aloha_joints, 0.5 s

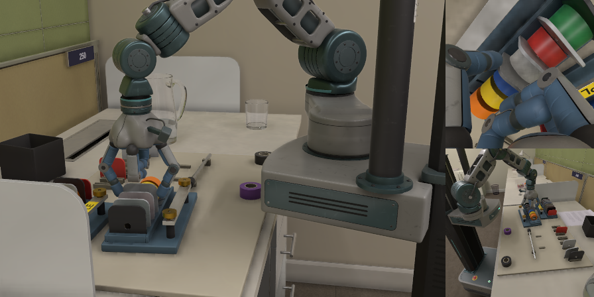R joints 62 -115 41 89 1 50 29, 406 206 89, 1 0 -100, 92 40 1, 65, tips 0 -41 157, -17 0 123, 0 42 158, 22 0 94. Torso joints 570. Base. Camera -241 1024 480, 47 -84 -29, -87 -48 -1
[1.082, -2.012, 0.710, 1.558, 0.017, 0.867, 0.506, 0.40, 0.000, -0.041, 0.157, -0.017, 0.000, 0.123, 0.000, 0.042, 0.158, 0.022, 0.000, 0.094, 0.570, 0.000, 0.000, 0.000]

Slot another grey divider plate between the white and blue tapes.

[1.083, -2.012, 0.716, 1.561, 0.017, 0.857, 0.506, 0.53, 0.000, -0.053, 0.157, -0.025, 0.000, 0.110, 0.000, 0.055, 0.158, 0.023, 0.000, 0.098, 0.570, 0.000, 0.000, 0.000]
